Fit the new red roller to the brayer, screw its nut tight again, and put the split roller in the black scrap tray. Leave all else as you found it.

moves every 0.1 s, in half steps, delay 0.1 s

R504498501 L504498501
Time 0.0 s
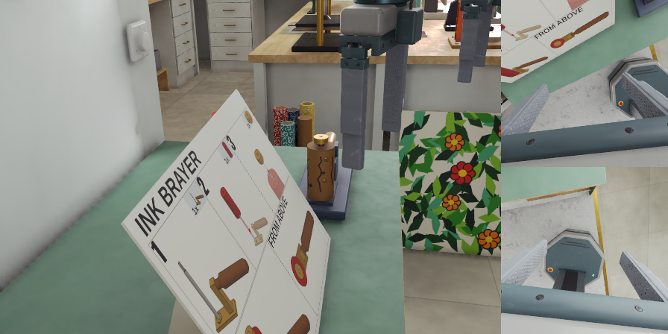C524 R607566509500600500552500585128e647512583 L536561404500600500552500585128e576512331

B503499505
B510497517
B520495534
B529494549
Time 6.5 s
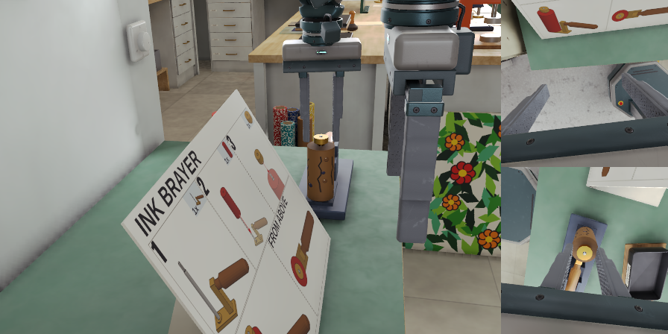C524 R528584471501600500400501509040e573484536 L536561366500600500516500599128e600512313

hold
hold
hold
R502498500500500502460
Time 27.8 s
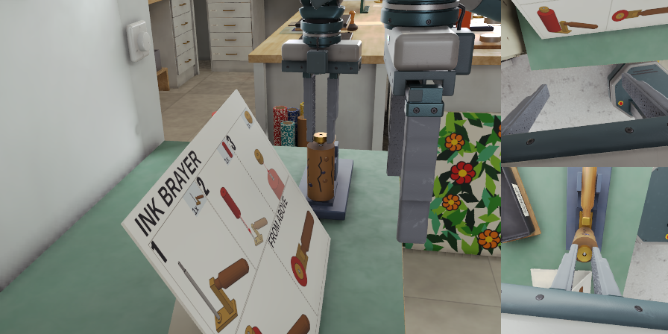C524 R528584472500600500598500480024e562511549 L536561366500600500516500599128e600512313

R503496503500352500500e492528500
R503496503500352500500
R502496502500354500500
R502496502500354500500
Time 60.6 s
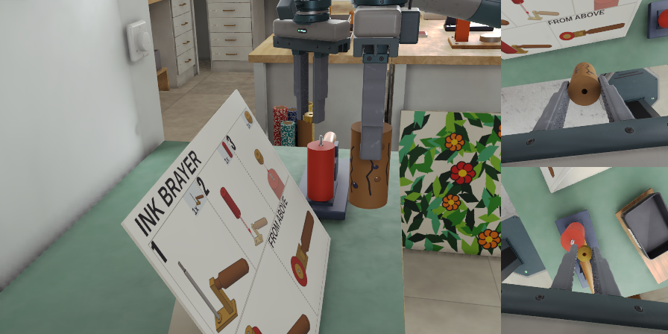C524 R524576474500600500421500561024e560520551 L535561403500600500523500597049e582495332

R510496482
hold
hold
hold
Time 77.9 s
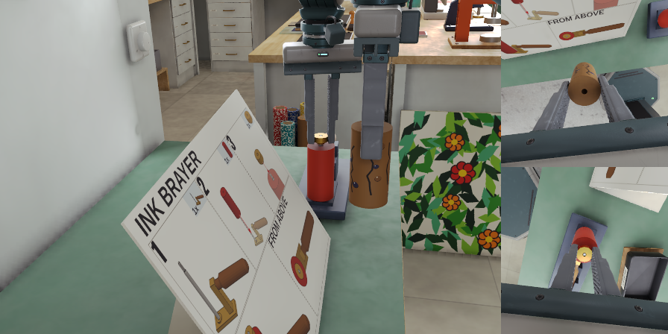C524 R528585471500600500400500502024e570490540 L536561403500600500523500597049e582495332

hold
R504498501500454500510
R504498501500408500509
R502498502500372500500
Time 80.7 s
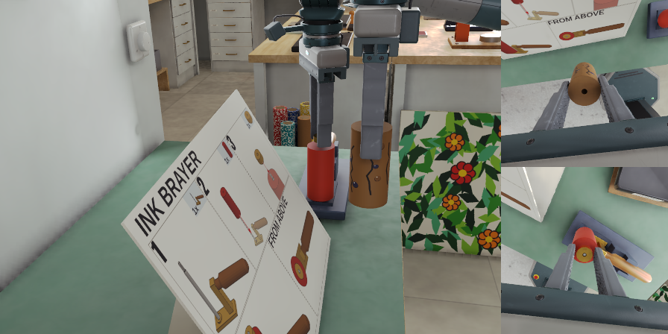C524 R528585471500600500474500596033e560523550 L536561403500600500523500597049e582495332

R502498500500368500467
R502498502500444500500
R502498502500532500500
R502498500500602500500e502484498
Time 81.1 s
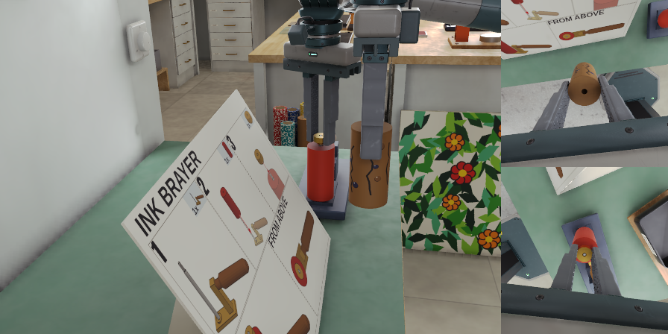C524 R528585471500600500425500566024e559526550 L536561403500600500523500597049e582495332

R502498500500634500500
R502498500500644500500
R502498502500646500500
R503498503500646500500
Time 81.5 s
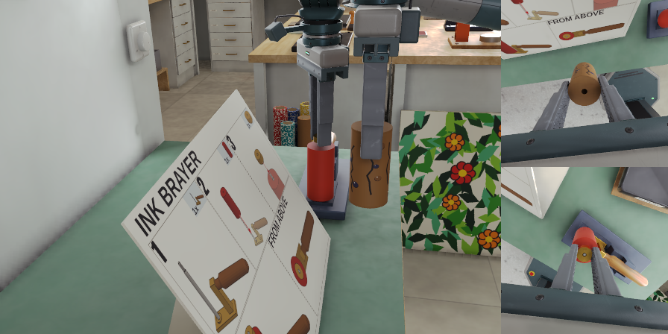C524 R528585471500600500487500599024e560523550 L536561403500600500523500597049e582495332

R503498503500646500500
R504498501500648500500
R502498500500648500500e504474493
R502498500500648500500
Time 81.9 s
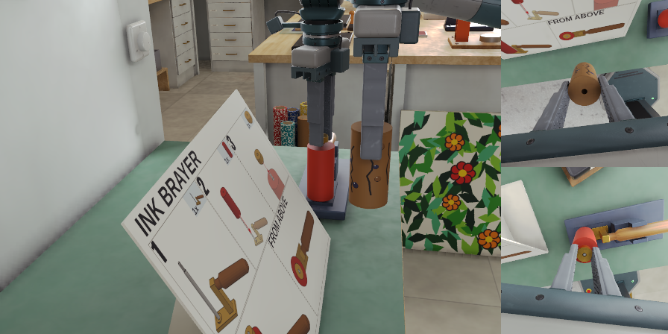C524 R528585471500600500563500577024e560521550 L536561403500600500523500597049e582495332

R502498500500646500500
R504498501500646500500
R503498503500646500500
R503498503500648500500e506472491
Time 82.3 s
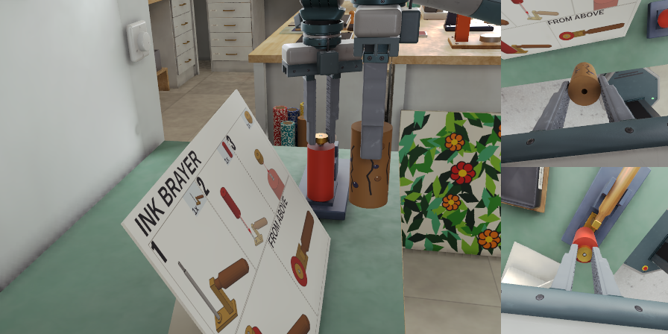C524 R528585471500600500600500506024e561516550 L536561403500600500523500597049e582495332

R504498501500648498500
R504500501500648498500
R504500501500648500500
R502500500500648500500e508468490
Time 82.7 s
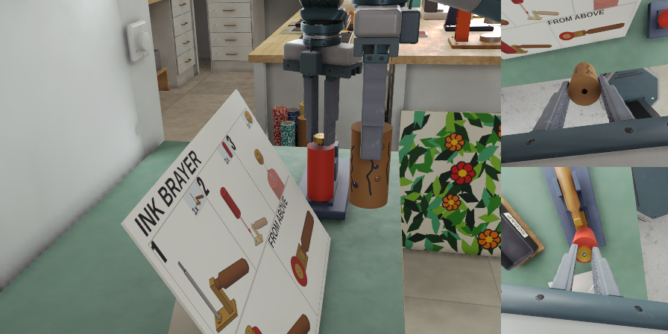C524 R528585471500600500572500431024e562511549 L536561403500600500523500597049e582495332

R502500500500646500500
R502500500500646500500
R502500500500646500500
R502500500500648500500
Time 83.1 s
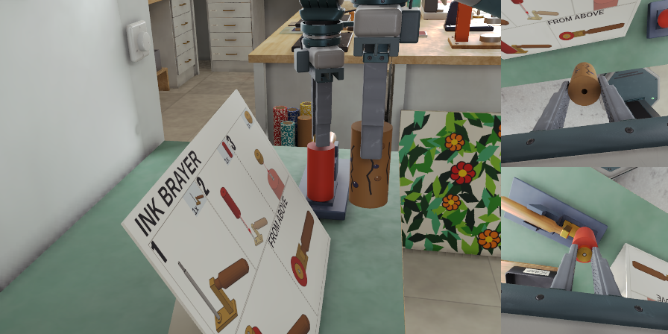C524 R528585471500600500499500400024e564505547 L536561403500600500523500597049e582495332

R502500500500648500500e514460483
R504500501500648500500
R504500501500646500500
R502500500500646500500
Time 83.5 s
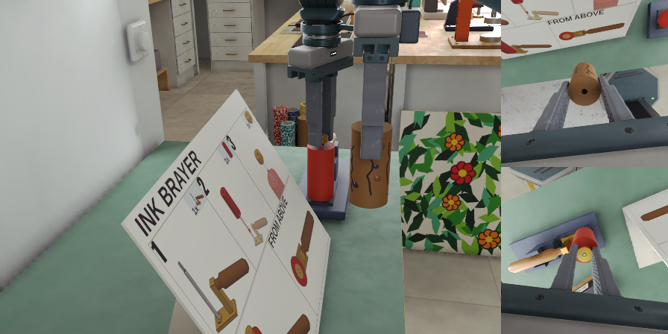C524 R528585471500600500426500433024e566499545 L536561403500600500523500597049e582495332

R502500500500640500500
R502500500500602500500
R502500500500558500500
hold
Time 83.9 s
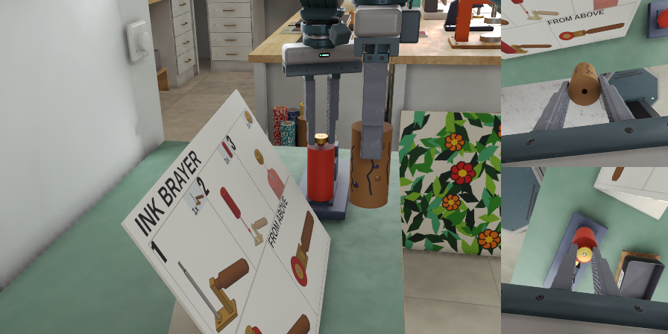C524 R528585471500600500400500497024e569492542 L536561403500600500523500597049e582495332

hold
hold
hold
R504498501500454500510
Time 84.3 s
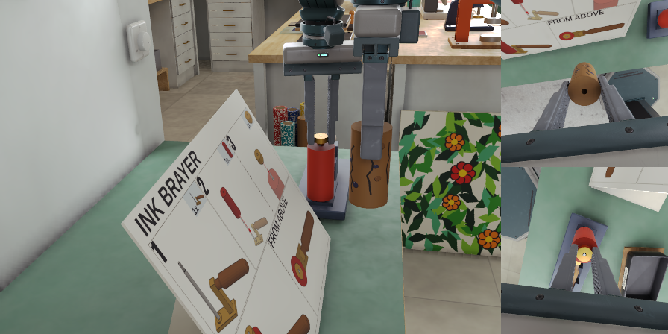C524 R528585471500600500400500503024e569491541 L536561403500600500523500597049e582495332

R504498501500408500509
R502498502500370500500
R501498504498358500500
R501498504500354500500
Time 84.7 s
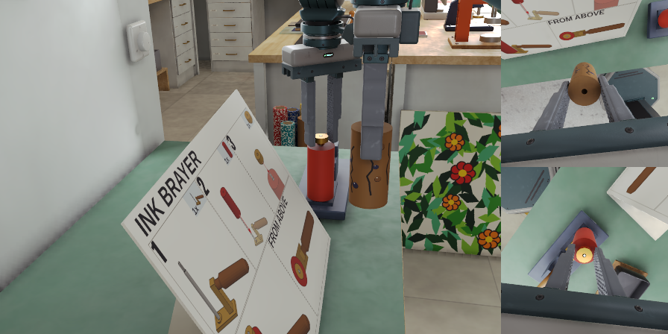C524 R528585471500600500410500456033e568495543 L536561403500600500523500597049e582495332

R502498502500354500500e483544513
R502498500500352502500
R504498501500352500500
R503498503500352500500
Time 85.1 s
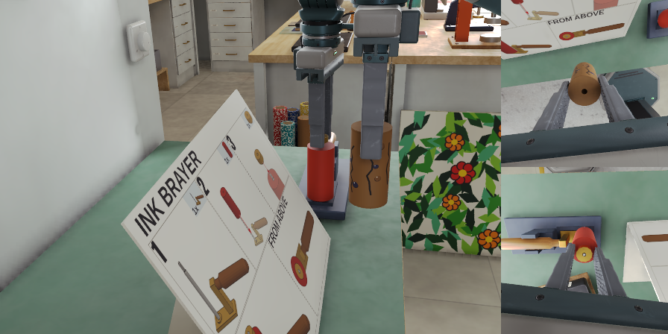C524 R528585471500600500471500404033e565502546 L536561403500600500523500597049e582495332

R502498502500354500500
R502498502498354500500
R502498502498354500500e489536506
R503498503500354500500
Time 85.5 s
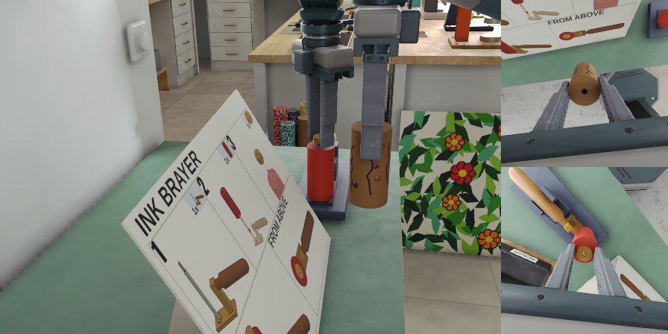C524 R528585471500600500550500414033e563508548 L536561403500600500523500597049e582495332

R502498500500352500500
R504498501500352500500
R502498500498352500500
R503498503498354500500
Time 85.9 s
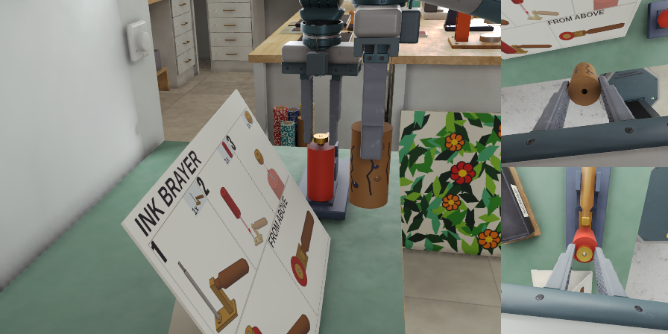C524 R528585471500600501598500478033e562513549 L536561403500600500523500597049e582495332

R502498502500354500500e494526501
R503498503500354500500
R502498500500352502500
R502498500500352500500
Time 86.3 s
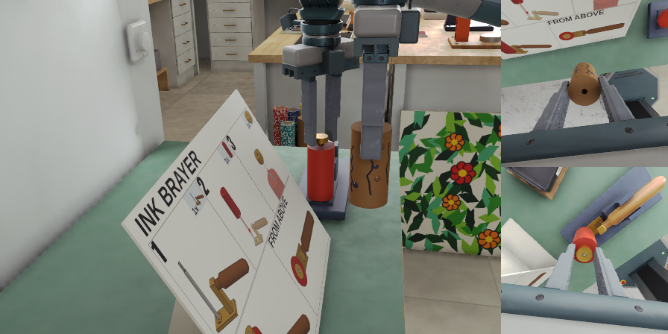C524 R528585471500600500583500556033e561518550 L536561403500600500523500597049e582495332

R504498501500352500500
R504498501500354500500
R503498503500354500500e496520499
R503498503500354500500
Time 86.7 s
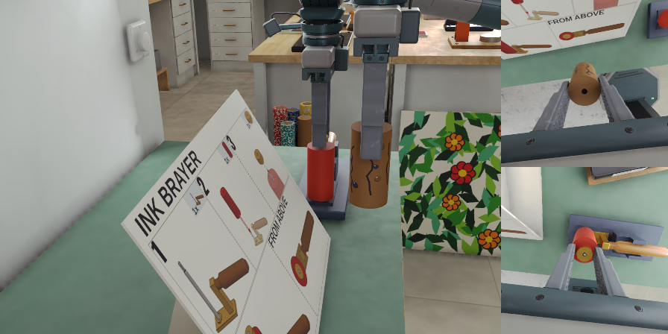C524 R528585471500600500515500599033e560522550 L536561403500600500523500597049e582495332

R502498502500354500500
R502498500500352500500
R502498500500368500467
R502498500500444500500
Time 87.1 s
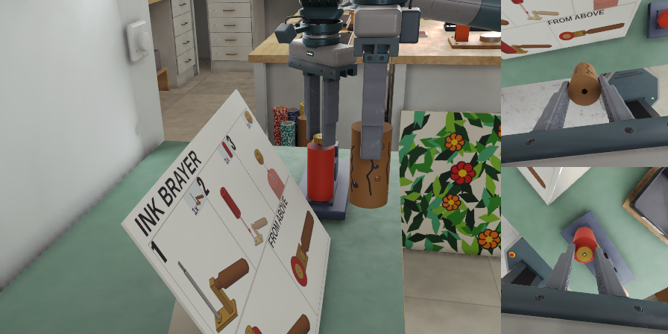C524 R528585471500600500438500578033e559525550 L536561403500600500523500597049e582495332

R502498502500532500500
R503498503500602502500e503484503
R503498503500634502500
R503498503500644500500
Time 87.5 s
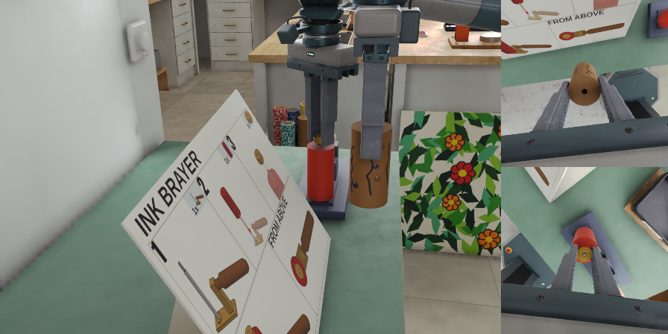C524 R528585471500600500449500586024e559526550 L536561403500600500523500597049e582495332

R502498502500646500500
R502498502500646500500
R502498500500648500500
R504498501500648500500e503476495
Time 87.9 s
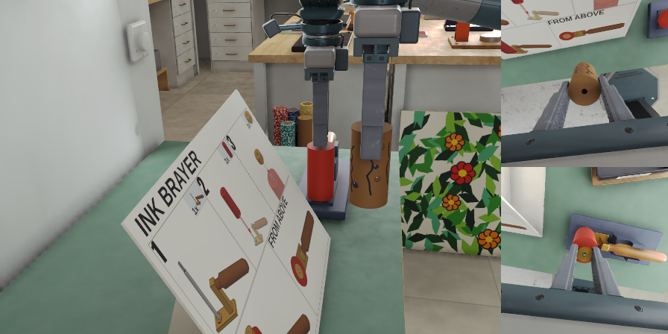C524 R528585471500600500527500596024e560523550 L536561403500600500523500597049e582495332

R504498501500648500500
R504498501500646500500
R504498501500646500500
R504498501500646500500
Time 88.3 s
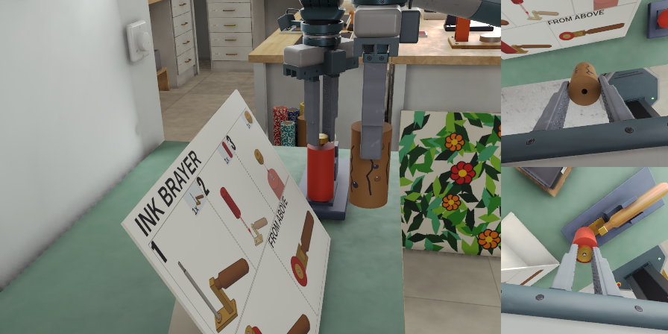C524 R528585471500600500589500545024e561518550 L536561403500600500523500597049e582495332

R502498502500648500500e506472491
R502498502500648498500
R502498500500648498500
R504498501500646500500
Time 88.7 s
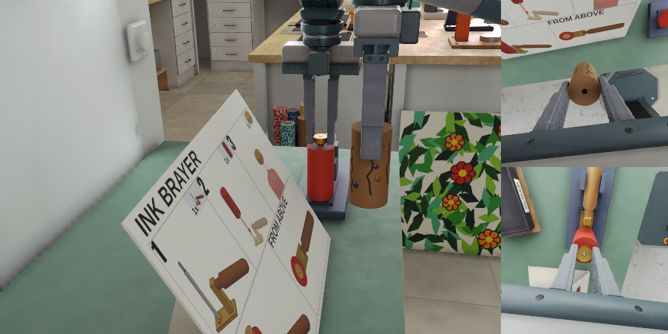C524 R528585471500600500594500466024e562514550 L536561403500600500523500597049e582495332

R504498501500646500500
R504498501500648500500e508468490
R502498500500648500500
R502498500500648500500
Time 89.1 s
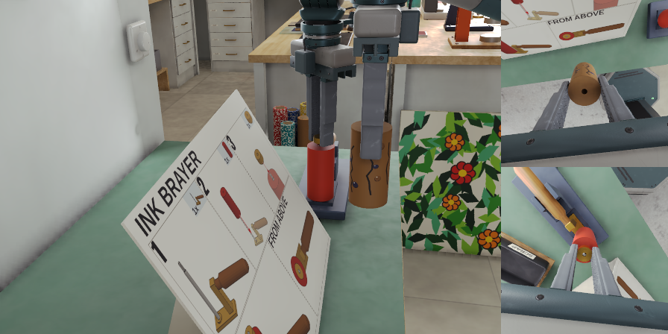C524 R528585471500600500539500408024e563509548 L536561403500600500523500597049e582495332

R502498500500646500500
R502498500500646500500
R502498500500648500500e512460482
R502498500500648500500
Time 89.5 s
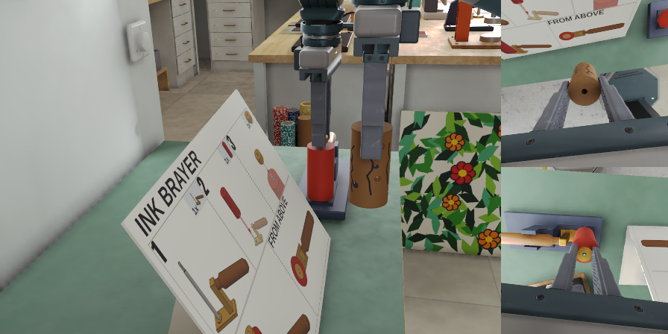C524 R528585471500600500459500409024e565503547 L536561403500600500523500597049e582495332

R504500501500648500500
R504500501500646500500
R502500502500640500500
R502498502500602500500
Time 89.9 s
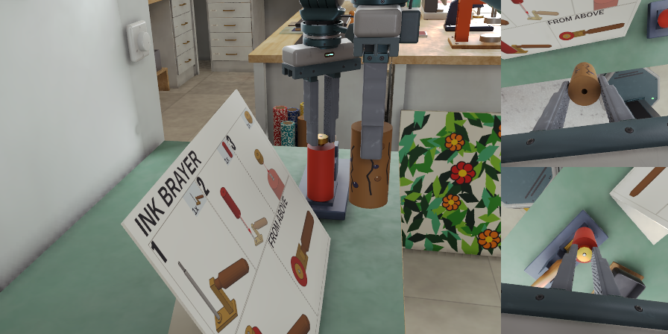C524 R528585471500600500405500468024e567496544 L536561403500600500523500597049e582495332

hold
hold
hold
hold
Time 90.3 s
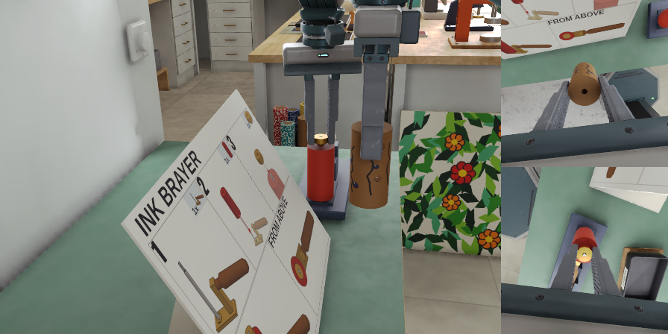C524 R528585471500600500400500502024e569492542 L536561403500600500523500597049e582495332

hold
R504498501500458500510
R504498501500414500509
R504498501500378500500
R502500502500364500500
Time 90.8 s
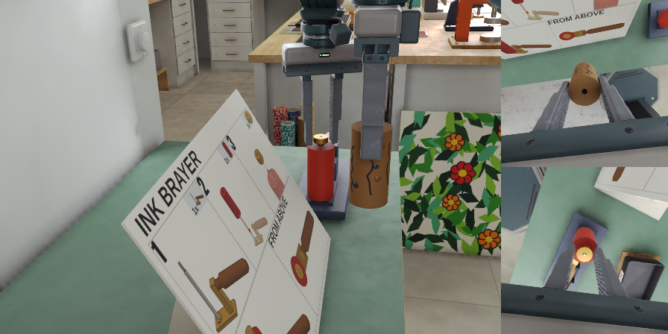C524 R528585471500600500401500484033e568494543 L536561403500600500523500597049e582495332

R502500502500362500500
R502500502500360500500e485542513
R502498502500360500500
R502498502498360500500
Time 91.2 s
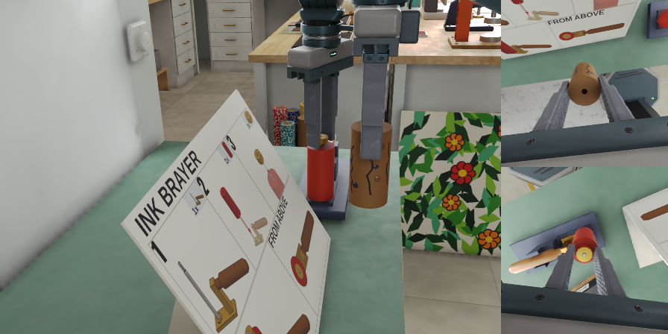C524 R528585471500600500439501420033e565501546 L536561403500600500523500597049e582495332

R503498503498360500500
R503498503500360500500
R504498501500360500500
R502498500500360502500e489532504
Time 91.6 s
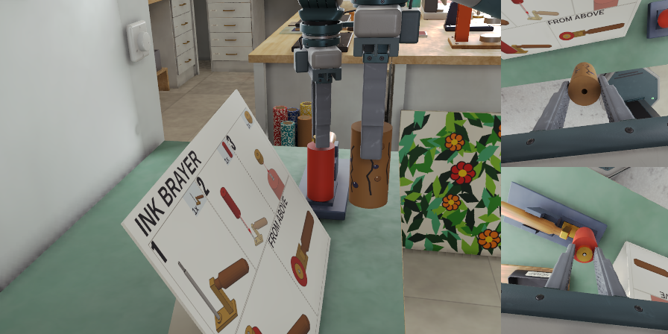C524 R528585471501600500514500401033e564507548 L536561403500600500523500597049e582495332

R502500500500360500500
R502498502498360500500
R503498503500360500500
R502498502500360500500
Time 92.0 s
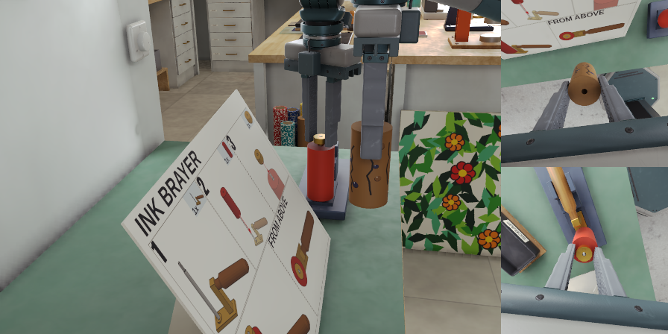C524 R528585471500600501580500440033e562512549 L536561403500600500523500597049e582495332

R504498501500360500500
R502500500500360500500
R503498503498360500500e494526501
R502498502498360500500
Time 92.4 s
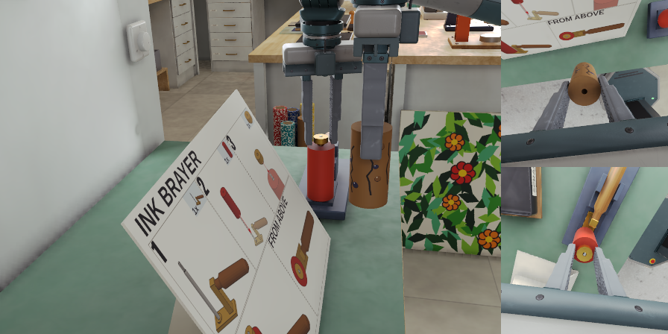C524 R528585471500600501599500513033e561517550 L536561403500600500523500597049e582495332

R502498502500360500500
R504498501500360500500
R504498501500360500500
R504498501500360500500
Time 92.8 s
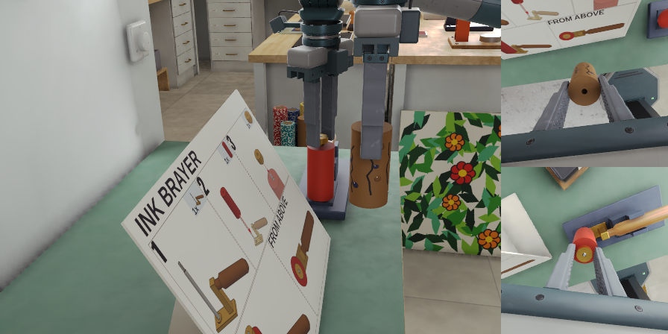C524 R528585471500600500561500579033e560521550 L536561403500600500523500597049e582495332

R502498502500360502500e496518499
R502500502500376500467
R502498502500450500500
R502498500500536500500
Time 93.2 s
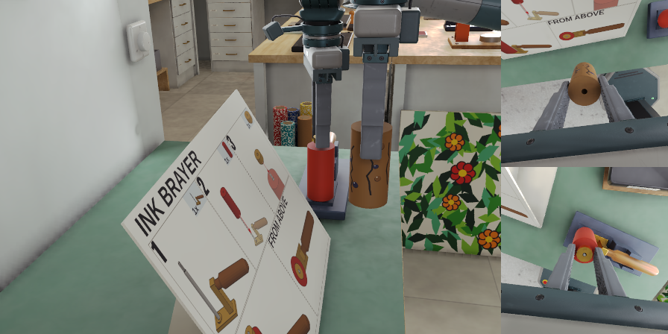C524 R528585471500600500488500599031e559524550 L536561403500600500523500597049e582495332

R504498501500604500500
R504498501500634500500
R502498500500646500500
R502498500500648500500e505476497
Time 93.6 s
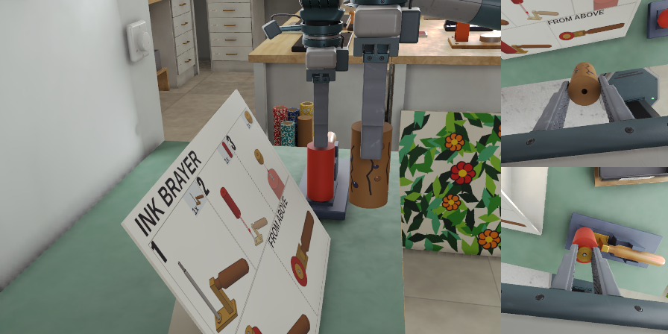C524 R528585471500600500522500597024e560523550 L536561403500600500523500597049e582495332

R502498500500648500500
R502498502500648500500
R503498503500648500500
R503498503500648500500
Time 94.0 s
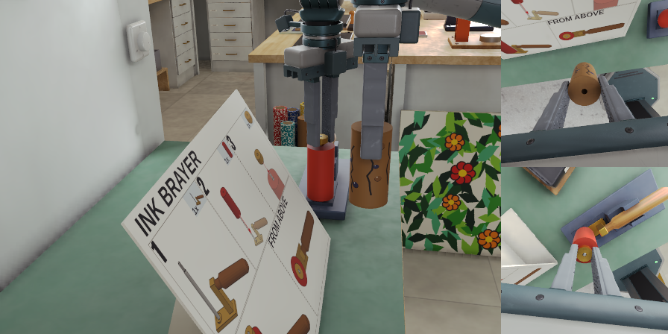C524 R528585471500600500587500550024e560519550 L536561403500600500523500597049e582495332

R503498503500650500500e506472493
R504498501500650500500
R504498501500650500500
R504498501500648500500
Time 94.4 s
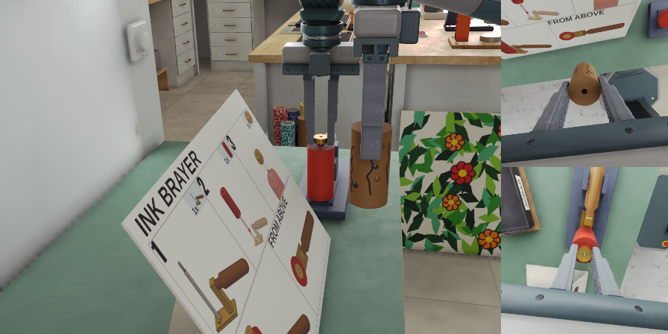C524 R528585471500600500595500469024e562514550 L536561403500600500523500597049e582495332

R504498501500648498500
R504498501500648498500e507466485
R504498501500648498500
R504498501500648500500
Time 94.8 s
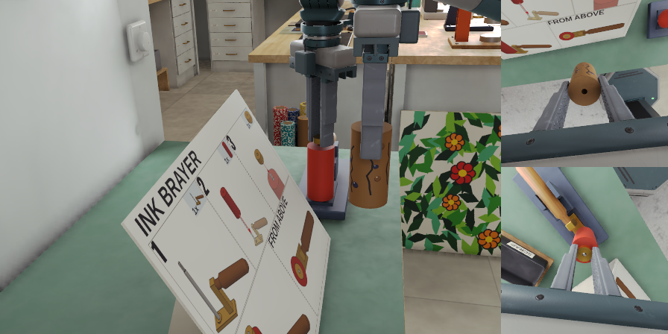C524 R528585471500600500541500409024e563509549 L536561403500600500523500597049e582495332

R502498500500648500500
R502496500500648500500
R502496500500650500500
R502496500500650500500
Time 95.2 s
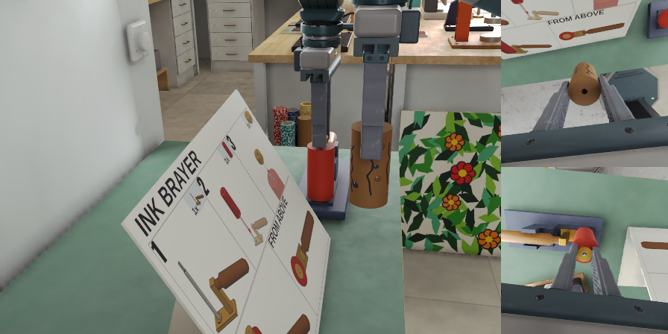C524 R528585471500600500461500408024e565503547 L536561403500600500523500597049e582495332

R502496500500652500500
R502496502500646500500e517456477
R502496502500606500500
R501496504500560500500
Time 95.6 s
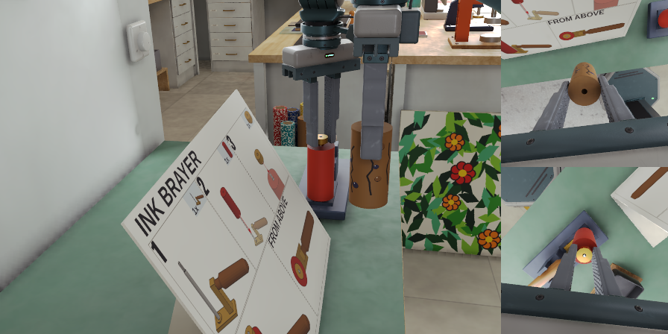C524 R528585471500600500406500465026e567497544 L536561403500600500523500597049e582495332

hold
hold
hold
hold
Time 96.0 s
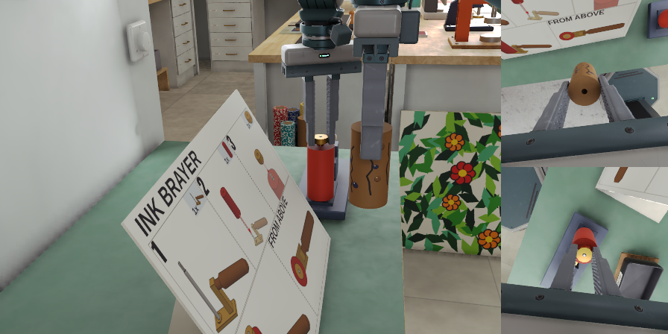C524 R528585471500600500401500489025e568494543 L536561403500600500523500597049e582495332

R503496503500504500521
hold
hold
hold
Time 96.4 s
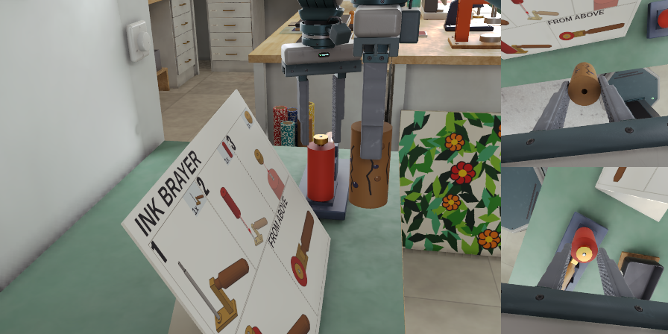C524 R528585471500600500400500490046e568494543 L536561403500600500523500597049e582495332

L500496510
L499496524
R502492500 L495494552
R504482501 L488492583
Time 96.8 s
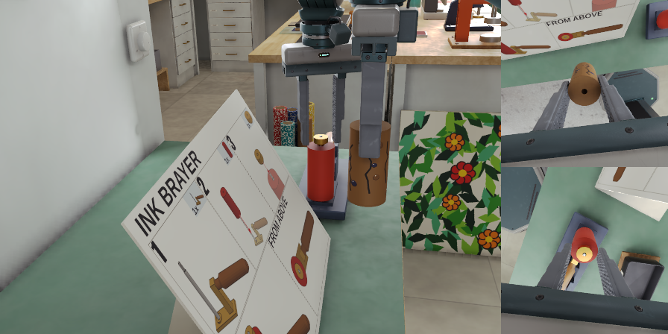C524 R528585471500600500400500491046e568494543 L535561405500600500523500597049e581495333

R505464507 L484490611e442458590
R509446516 L480490629e436454607
R517436536 L481490637e436456615
R528440559 L480490639e437464619
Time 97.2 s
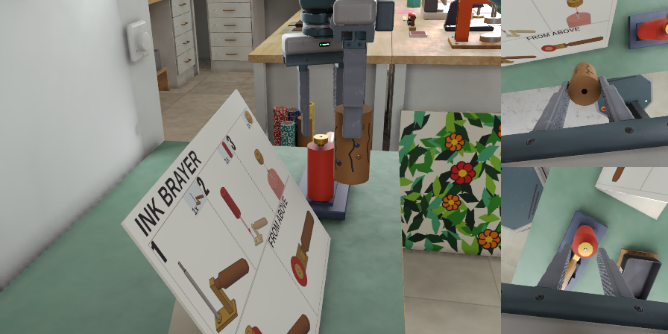C524 R528579472500600500400500491046e570492544 L532560422500600499523500597049e573489345

R539450584 L480490641e441472622
R548460600 L476490640e444478625
R552466609 L469494636e448486628
R553468614 L458496630e450496626
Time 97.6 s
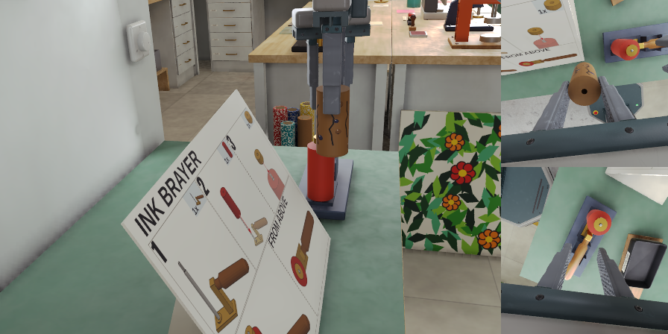C524 R534571485500600500400500491046e576486555 L528559444501600499523500597049e564483365

R553468614 L443502623e450510626
R553468614 L428506615e450520626
R552470611 L417512609e452532627
R550470609 L412514604e454538627
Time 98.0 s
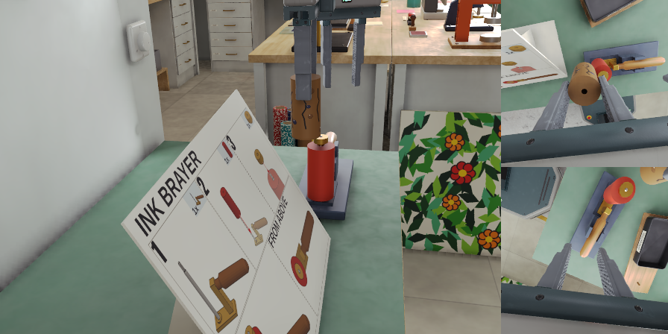C524 R542567504500600499400500491046e587483572 L519560464501600500523500597049e556483385

R545474594 L411522599e459548626
R535478573 L410532593e461558625
R525486546 L410546585e463570623
R513492523 L408560576e468580620
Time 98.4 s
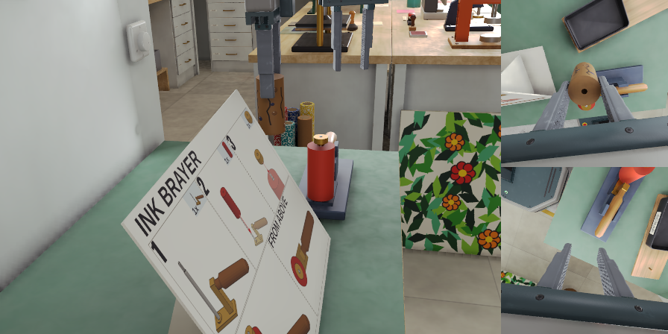C524 R549563519500600499400500491046e597483586 L504564481501600500523500597049e549489406

L409568570e472590621
L412572565e478598622
L425564555e488592614
L444550541
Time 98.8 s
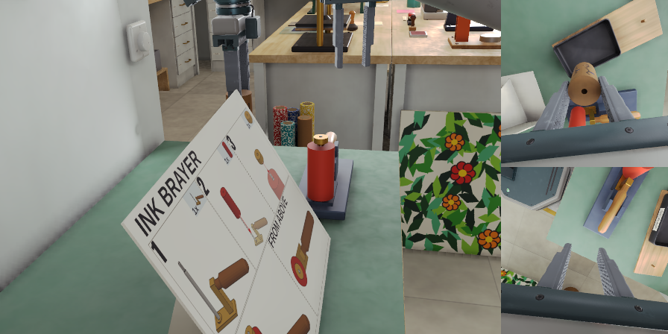C524 R550562521500600500400500491046e600483589 L490575493501600500523500597049e545503425

L464530525
L481514510
hold
hold
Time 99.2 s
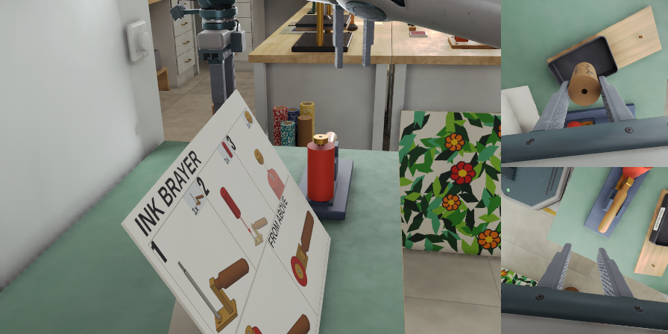C524 R550562521500600500400500491046e600483589 L483581498500600500523500597049e544512437

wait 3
R502498498
L503496495
R501498496 L502496492
hold
